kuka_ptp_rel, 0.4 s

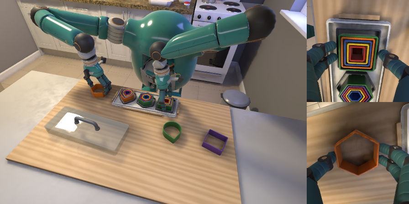R joints 109 94 -73 138 108 -85 -9, 337 -244 905, -10 2 -100, 21 98 0, 68, tips 0 -44 146, 12 41 147, -12 41 147. L joints 146 50 -103 127 -67 73 96, 342 79 909, -1 18 -98, 100 -1 -1, 72, tips 0 45 145, 12 -44 147, -12 -44 147. Torso joints 387. Base. Camera 906 135 1424, -72 -14 -68, -23 97 4

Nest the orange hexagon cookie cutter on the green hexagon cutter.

R: PTP_REL {A1 6.67, A2 -5.26, A3 2.33, A4 -1.76, A5 6.13, A6 -3.34, A7 12.39}
R: GRIP(54.1)
R: SET_thumb({thumb_x 0.0, thumb_y -0.3, thumb_z 0.1})
R: SET_index({index_x 0.0, index_y 0.1, index_z 0.1})
R: SET_middle({middle_x 0.0, middle_y 0.0, middle_z 0.2})
L: PTP_REL {A1 1.89, A2 1.80, A3 0.99, A4 -0.48, A5 2.59, A6 1.90, A7 -2.27}
L: GRIP(72.9)
